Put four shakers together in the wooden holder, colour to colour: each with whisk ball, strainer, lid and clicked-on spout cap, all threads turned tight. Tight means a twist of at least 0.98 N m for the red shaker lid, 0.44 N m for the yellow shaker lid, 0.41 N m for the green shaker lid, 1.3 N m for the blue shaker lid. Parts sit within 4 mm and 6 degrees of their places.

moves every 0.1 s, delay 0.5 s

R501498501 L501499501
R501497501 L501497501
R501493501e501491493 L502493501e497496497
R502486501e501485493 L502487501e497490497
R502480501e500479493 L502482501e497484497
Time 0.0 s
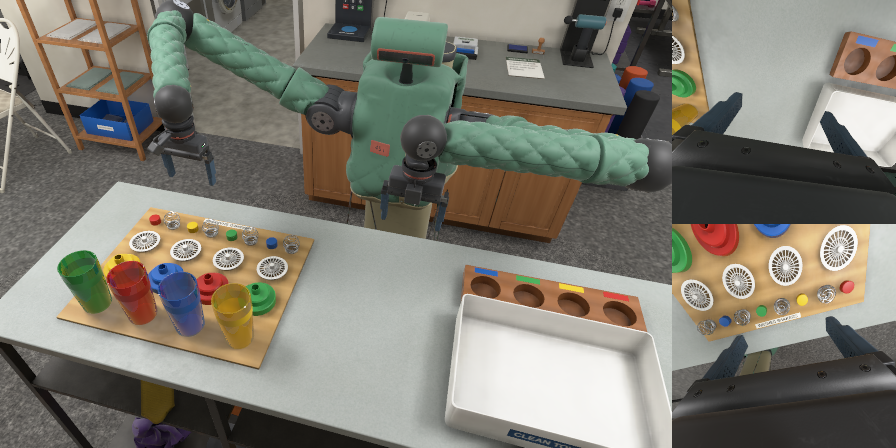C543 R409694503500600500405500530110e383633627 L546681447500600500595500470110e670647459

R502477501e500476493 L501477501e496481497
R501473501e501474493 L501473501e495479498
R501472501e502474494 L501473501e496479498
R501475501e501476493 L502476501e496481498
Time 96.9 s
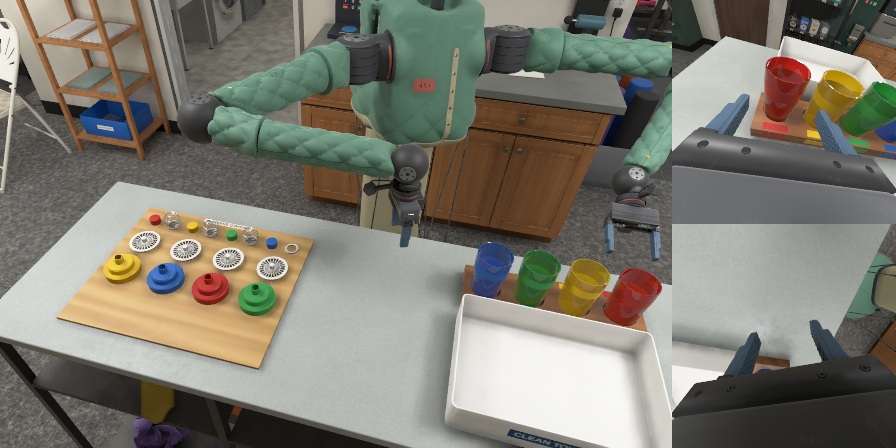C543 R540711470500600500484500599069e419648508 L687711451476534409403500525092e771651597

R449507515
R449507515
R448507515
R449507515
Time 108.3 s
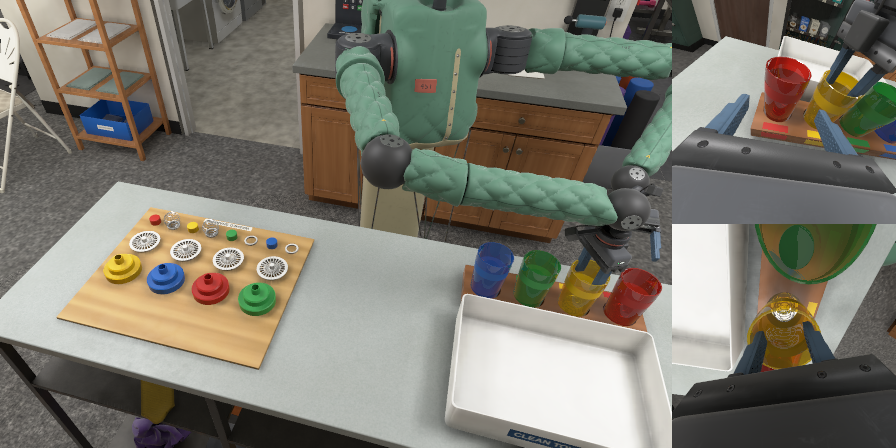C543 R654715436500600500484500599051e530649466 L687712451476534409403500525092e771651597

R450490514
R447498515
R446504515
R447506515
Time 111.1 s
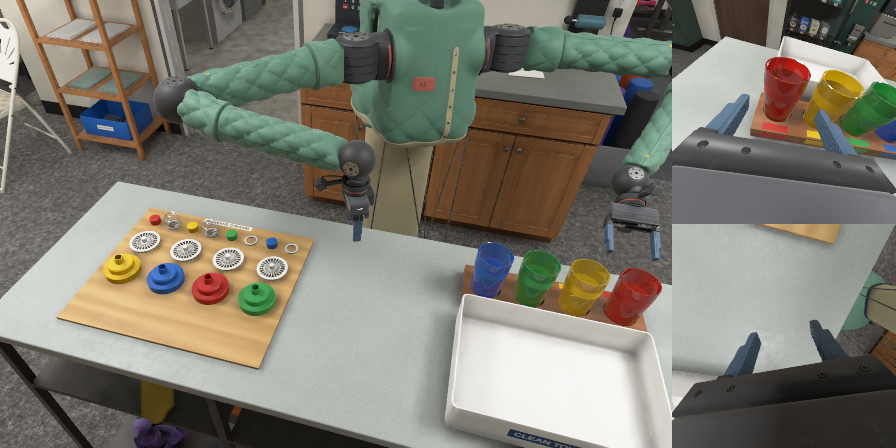C543 R511714477500600500484500599069e399650537 L687711451476534409403500525092e771650597

R448505516
R447506516
R449505515e494502547
R448505515e496504547
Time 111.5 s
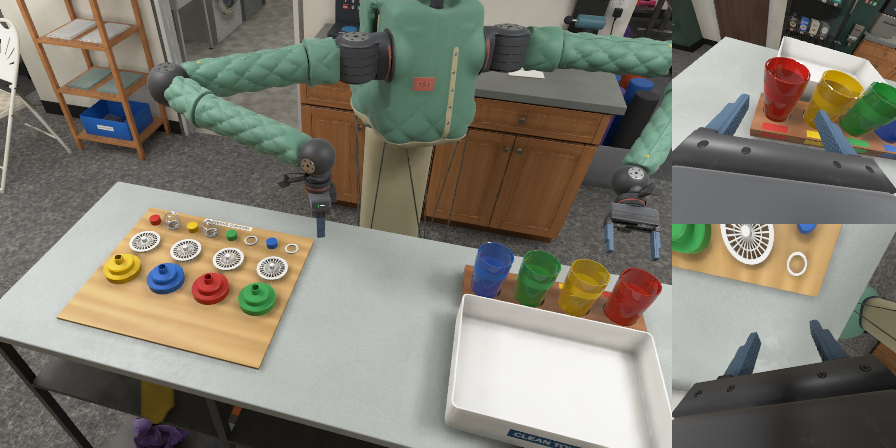C543 R488717484500600500484500599069e389652562 L687711451476534409403500525092e771650597

R449505515e497503545
R448505516e499500542
R448506516e501499538
R448506516e502499536
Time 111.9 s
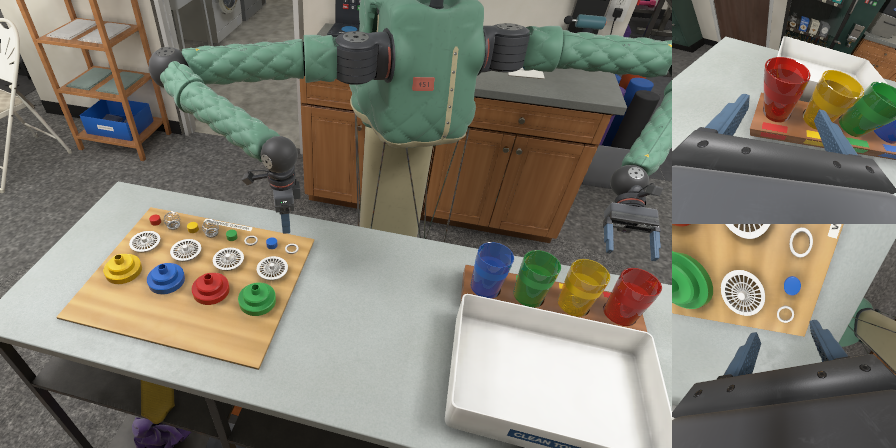C543 R465720491500600500484500599069e384652587 L686711451476534409403500525092e771650597

R450505515e503499531
R451506515e503499530
R456507514e503499524
R464507511e503500515
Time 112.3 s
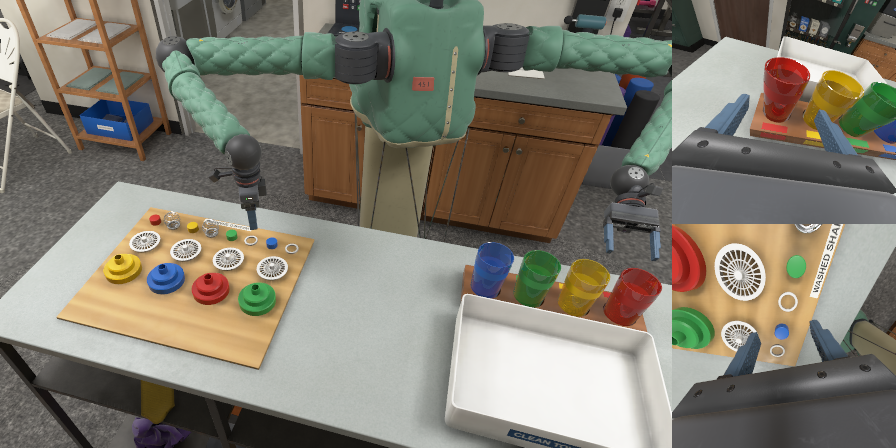C543 R441723497500600500484500599069e383653609 L686711451476534409403500525092e771650596

R476507507
R487507505
R494504504
hold
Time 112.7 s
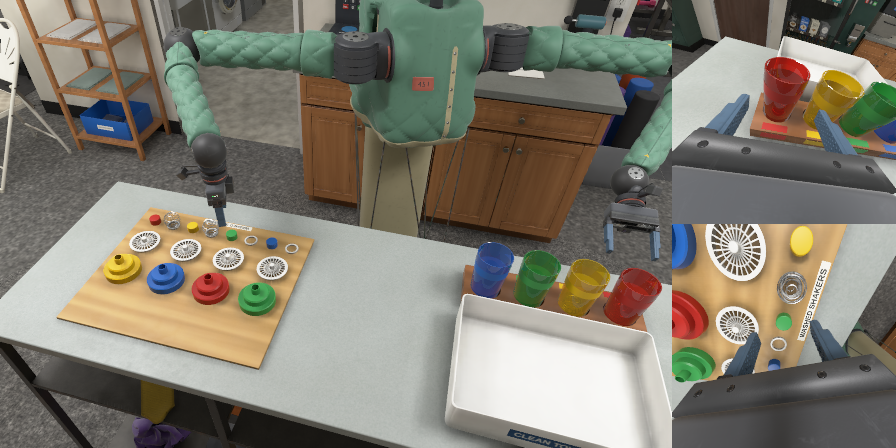C543 R420727503500600500484500599069e385652623 L686711451476534409403500525092e771650596

R501498501
hold
hold
hold
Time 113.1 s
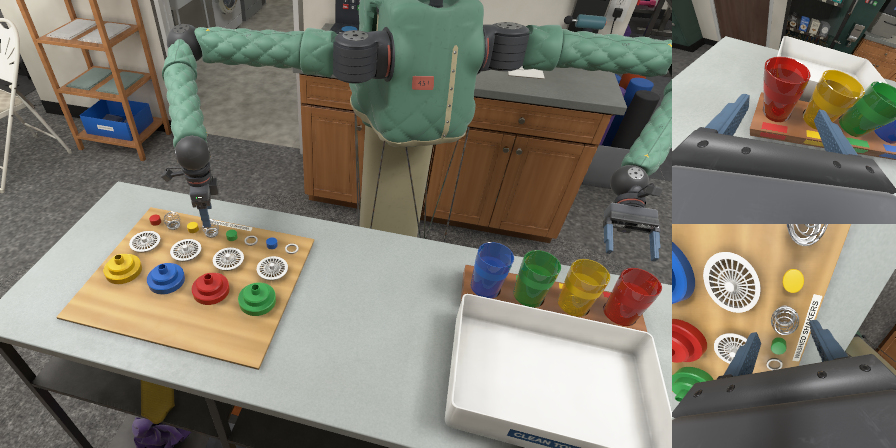C543 R412730506500600500484500599069e386652627 L686711451476534409403500525092e771650596

R502498501
R503498500
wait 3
R501506502
R501515502
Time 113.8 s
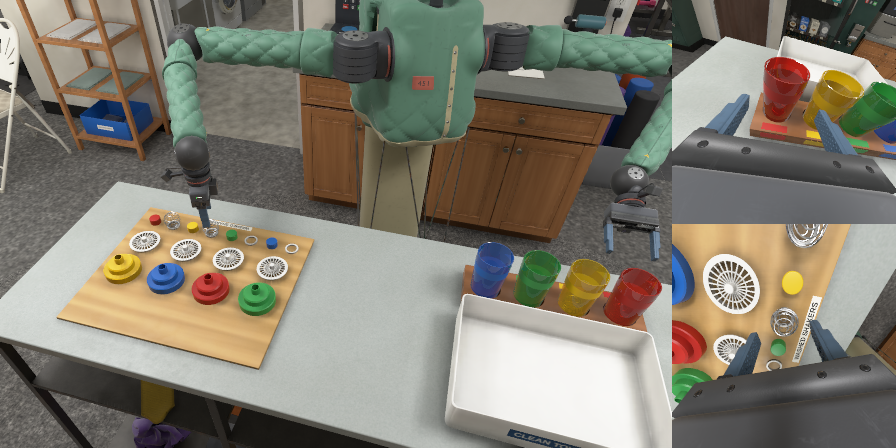C543 R413730506500600500484500599069e386652627 L686711451476534409403500525092e771650596

R501521501e498501492
R501522501e499503489
R501518502e499503490
R501511501
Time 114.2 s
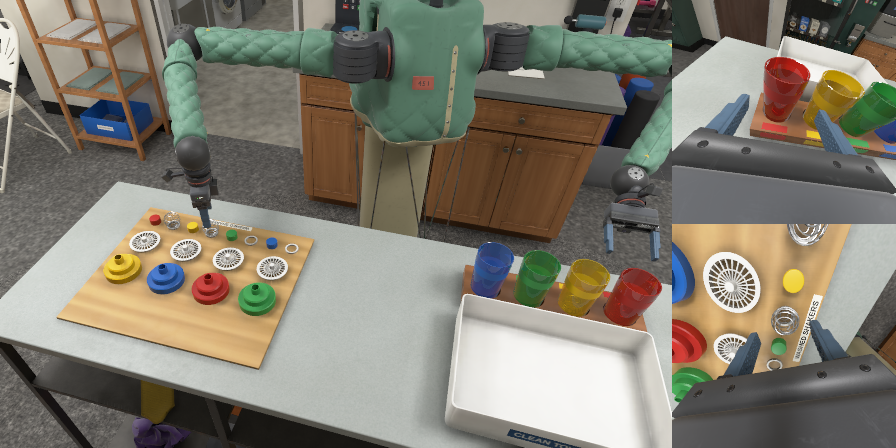C543 R413731505500600500484500599069e386652626 L686711451476534409403500525092e771650596

R501504502
R501500502
hold
R501498501500500500474
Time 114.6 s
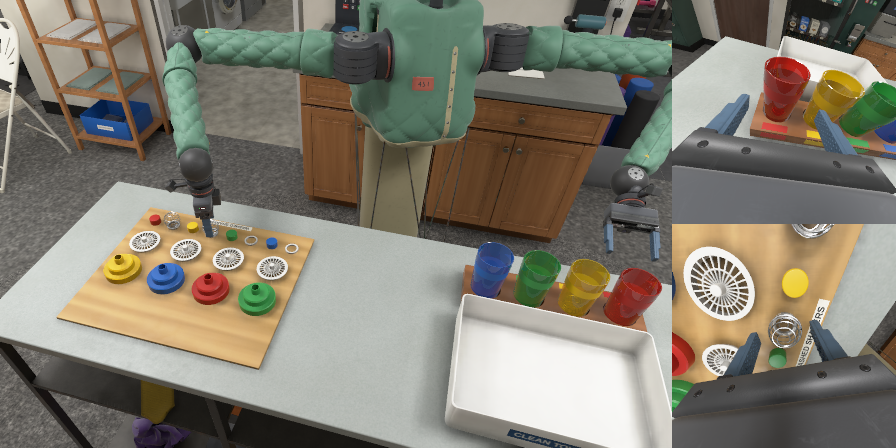C543 R413741505500600500484500599069e385652624 L686711451476534409403500525092e771650596

hold
hold
hold
R500497501
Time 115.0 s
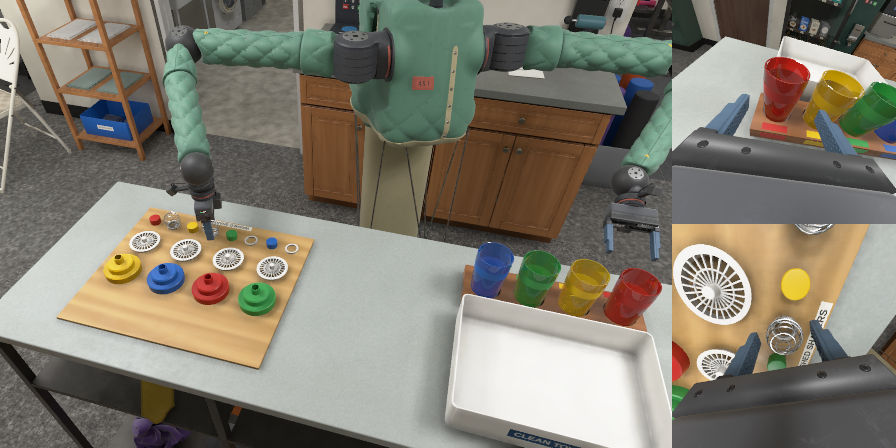C543 R413742506500600500484500599069e385652624 L686711451476534409403500525092e771650596

R500488501500500500495
R502476501
R507463499e500502500
R514454497e499502498
R525454494e498502489
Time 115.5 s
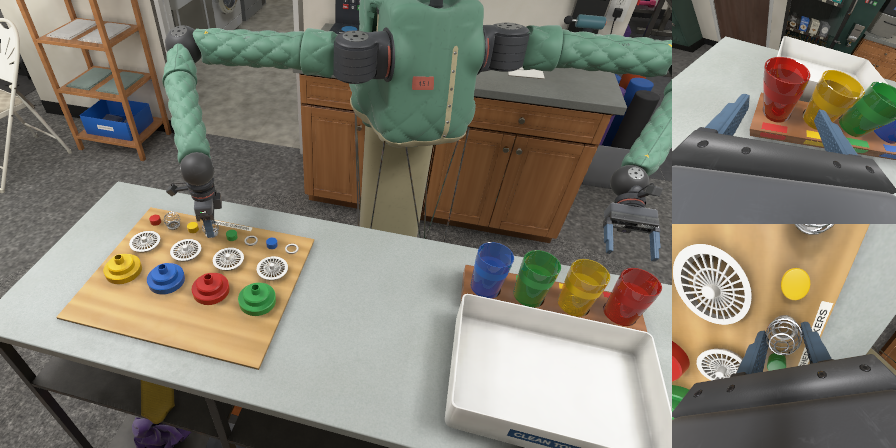C543 R413742506500600500484500599047e385652624 L686711451476534409403500525092e771650596

R536460491e496501480
R544470488e495501471
R548479487e495499463
R552484487e496499458
